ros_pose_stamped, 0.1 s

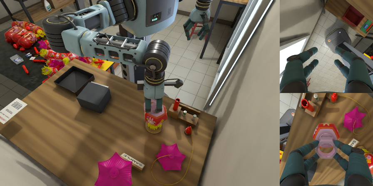R 437 -346 978, 0 0 -100, 78 -62 0, 34, tips 19 -25 130, 19 25 131, -19 25 131, -19 -25 131. L 287 75 1025, 0 0 -100, -63 -78 0, 42, tips 19 29 131, 19 -29 131, -19 -29 131, -19 30 131. Base. Camera 671 -593 1465, -49 40 -78, 64 77 -1
right_pose: {position: {x: 0.4374, y: -0.3455, z: 0.9785}, orientation: {x: 0.900, y: 0.435, z: -0.003, w: 0.001}}
right_gripper: {position: 0.0339}
right_thumb: {thumb_x: 0.0188, thumb_y: -0.0248, thumb_z: 0.1304}
right_index: {index_x: 0.0186, index_y: 0.0253, index_z: 0.1308}
right_middle: {middle_x: -0.0186, middle_y: 0.0246, middle_z: 0.1308}
right_ring: {ring_x: -0.0186, ring_y: -0.0246, ring_z: 0.1307}
left_pose: {position: {x: 0.2873, y: 0.0751, z: 1.0252}, orientation: {x: 0.943, y: -0.332, z: -0.001, w: 0.001}}
left_gripper: {position: 0.0425}
left_thumb: {thumb_x: 0.0186, thumb_y: 0.0292, thumb_z: 0.1313}
left_index: {index_x: 0.0186, index_y: -0.0295, index_z: 0.1312}
left_middle: {middle_x: -0.0186, middle_y: -0.0295, middle_z: 0.1312}
left_ring: {ring_x: -0.0186, ring_y: 0.0295, ring_z: 0.1312}
base: {forward: 0.0000, left: 0.0000, turn_left: 0.000}

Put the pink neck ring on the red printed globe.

right_pose: {position: {x: 0.4483, y: -0.3317, z: 0.9616}, orientation: {x: 0.900, y: 0.437, z: -0.001, w: 0.000}}
right_gripper: {position: 0.0191}
right_thumb: {thumb_x: 0.0181, thumb_y: -0.0050, thumb_z: 0.1235}
right_index: {index_x: 0.0186, index_y: -0.0063, index_z: 0.1178}
right_middle: {middle_x: -0.0186, middle_y: -0.0061, middle_z: 0.1170}
right_ring: {ring_x: -0.0186, ring_y: 0.0061, ring_z: 0.1177}
left_pose: {position: {x: 0.2873, y: 0.0753, z: 1.0253}, orientation: {x: 0.943, y: -0.332, z: -0.001, w: 0.001}}
left_gripper: {position: 0.0426}
left_thumb: {thumb_x: 0.0186, thumb_y: 0.0294, thumb_z: 0.1314}
left_index: {index_x: 0.0186, index_y: -0.0298, index_z: 0.1312}
left_middle: {middle_x: -0.0186, middle_y: -0.0298, middle_z: 0.1312}
left_ring: {ring_x: -0.0186, ring_y: 0.0299, ring_z: 0.1312}
base: {forward: 0.0000, left: -0.0002, turn_left: 0.000}
